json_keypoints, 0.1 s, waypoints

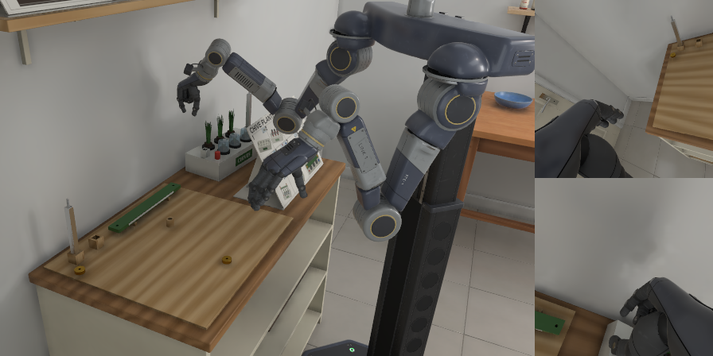R 471 -538 293, 0 -1 -100, 55 -84 0, 17, tips 15 25 124, 15 70 126, 7 44 74, -10 40 66, -21 39 60. L 429 146 324, 0 0 -100, -100 0 0, 96, tips 15 12 123, 21 -106 124, 4 -106 125, -13 -107 122, -28 -104 102. Base. Camera 810 1001 835, -34 -83 -45, -93 36 5
{"right": {"points": [471.2, -537.0, 413.2, 460.6, -522.1, 293.2, 480.9, -553.2, 293.2], "thumb": [14.9, 24.5, 124.3], "index": [15.1, 69.7, 125.5], "middle": [6.7, 43.6, 73.8], "ring": [-10.1, 40.5, 66.2], "little": [-21.0, 38.9, 59.7]}, "left": {"points": [429.6, 145.7, 444.4, 371.3, 145.9, 324.5, 487.3, 145.9, 324.2], "thumb": [15.0, 12.0, 123.1], "index": [21.1, -105.7, 124.2], "middle": [4.0, -106.2, 125.3], "ring": [-12.5, -106.9, 121.5], "little": [-28.1, -104.4, 102.2]}, "base": [0.0, 0.0, 0.000]}

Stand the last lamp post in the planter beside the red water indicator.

{"right": {"points": [476.5, -531.7, 409.0, 466.6, -516.4, 288.9, 487.0, -547.9, 289.1], "thumb": [15.0, 24.7, 124.3], "index": [15.0, 70.5, 125.3], "middle": [6.6, 43.8, 73.1], "ring": [-10.2, 40.7, 66.0], "little": [-21.5, 39.2, 59.1]}, "left": {"points": [428.5, 145.7, 444.7, 370.3, 145.7, 324.8, 486.3, 145.7, 324.6]}, "base": [-0.2, 0.2, 0.000]}
